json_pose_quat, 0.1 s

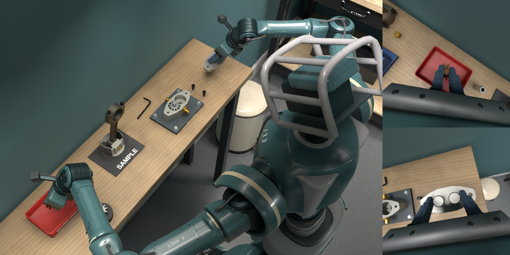R 542 -281 112, 49 6 -87, 11 -99 0, 61. L 527 487 100, 46 26 -85, 48 -88 0, 13. Base. Camera -155 707 1320, 37 -46 -81, -74 -67 4
{"right": {"position": [0.542, -0.281, 0.112], "rotation": [0.015, -0.965, -0.055, -0.255], "gripper": 0.061}, "left": {"position": [0.527, 0.487, 0.100], "rotation": [0.070, -0.932, -0.235, -0.267], "gripper": 0.013}, "base": [0.000, 0.000, 0.000]}

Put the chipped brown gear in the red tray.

{"right": {"position": [0.541, -0.281, 0.113], "rotation": [0.015, -0.965, -0.056, -0.255], "gripper": 0.051}, "left": {"position": [0.526, 0.486, 0.090], "rotation": [0.070, -0.932, -0.235, -0.268], "gripper": 0.000}}
